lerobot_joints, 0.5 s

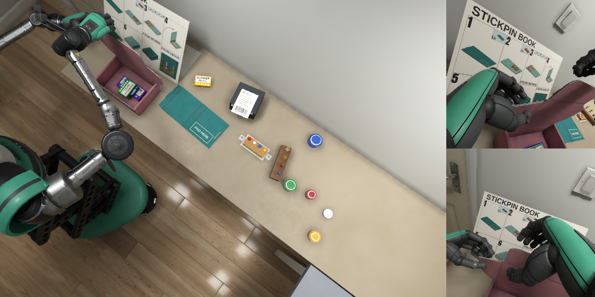R joints 92 19 -66 89 48 -73 72, 610 73 297, 16 38 -91, 98 1 18, 52, tips 15 14 124, 21 80 125, 4 81 125, -12 81 122, -27 83 109. L joints 52 50 -43 85 120 -35 19, 627 145 194, 0 -96 -29, -100 0 -1, 20, tips 15 -29 124, 21 -64 125, 4 -64 125, -13 -66 121, -28 -67 109. Torso joints 232. Base. Camera 365 -671 1162, 18 13 -97, 60 -80 0
{"right_j1.pos": 92.2, "right_j2.pos": 18.6, "right_j3.pos": -66.2, "right_j4.pos": 89.0, "right_j5.pos": 48.3, "right_j6.pos": -73.4, "right_j7.pos": 71.7, "right_grip.pos": 54, "right_thumb_x.pos": 15.1, "right_thumb_y.pos": 13.5, "right_thumb_z.pos": 124.4, "right_index_x.pos": 20.8, "right_index_y.pos": 80.4, "right_index_z.pos": 125.5, "right_middle_x.pos": 4.0, "right_middle_y.pos": 80.7, "right_middle_z.pos": 125.3, "right_ring_x.pos": -12.1, "right_ring_y.pos": 81.2, "right_ring_z.pos": 121.6, "right_little_x.pos": -27.4, "right_little_y.pos": 82.7, "right_little_z.pos": 109.4, "left_j1.pos": 52.3, "left_j2.pos": 49.8, "left_j3.pos": -42.8, "left_j4.pos": 84.6, "left_j5.pos": 119.6, "left_j6.pos": -35.5, "left_j7.pos": 18.9, "left_grip.pos": 21, "left_thumb_x.pos": 15.4, "left_thumb_y.pos": -28.8, "left_thumb_z.pos": 124.3, "left_index_x.pos": 21.5, "left_index_y.pos": -64.1, "left_index_z.pos": 125.5, "left_middle_x.pos": 4.0, "left_middle_y.pos": -64.2, "left_middle_z.pos": 125.4, "left_ring_x.pos": -12.6, "left_ring_y.pos": -65.7, "left_ring_z.pos": 121.3, "left_little_x.pos": -27.6, "left_little_y.pos": -66.5, "left_little_z.pos": 109.5, "t1.pos": 231.6, "forward.pos": 0.0, "left.pos": 0.0, "turn_left.pos": 0.0}

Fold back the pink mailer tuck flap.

{"right_j1.pos": 90.9, "right_j2.pos": 20.0, "right_j3.pos": -68.2, "right_j4.pos": 91.2, "right_j5.pos": 47.1, "right_j6.pos": -71.9, "right_j7.pos": 73.7, "right_grip.pos": 55, "right_thumb_x.pos": 15.3, "right_thumb_y.pos": 13.3, "right_thumb_z.pos": 124.4, "right_index_x.pos": 20.8, "right_index_y.pos": 80.6, "right_index_z.pos": 125.5, "right_middle_x.pos": 4.0, "right_middle_y.pos": 80.9, "right_middle_z.pos": 125.3, "right_ring_x.pos": -12.2, "right_ring_y.pos": 81.0, "right_ring_z.pos": 121.6, "right_little_x.pos": -27.4, "right_little_y.pos": 82.9, "right_little_z.pos": 109.6, "left_j1.pos": 48.4, "left_j2.pos": 41.3, "left_j3.pos": -41.8, "left_j4.pos": 84.7, "left_j5.pos": 124.3, "left_j6.pos": -28.6, "left_j7.pos": 16.0, "left_grip.pos": 3, "left_thumb_x.pos": 14.6, "left_thumb_y.pos": -36.5, "left_thumb_z.pos": 124.3, "left_index_x.pos": 21.5, "left_index_y.pos": -52.9, "left_index_z.pos": 125.6, "left_middle_x.pos": 4.0, "left_middle_y.pos": -54.3, "left_middle_z.pos": 125.5, "left_ring_x.pos": -12.6, "left_ring_y.pos": -56.8, "left_ring_z.pos": 121.3, "left_little_x.pos": -27.7, "left_little_y.pos": -54.7, "left_little_z.pos": 109.5, "t1.pos": 231.0, "forward.pos": 0.1, "left.pos": -0.1, "turn_left.pos": 0.0}
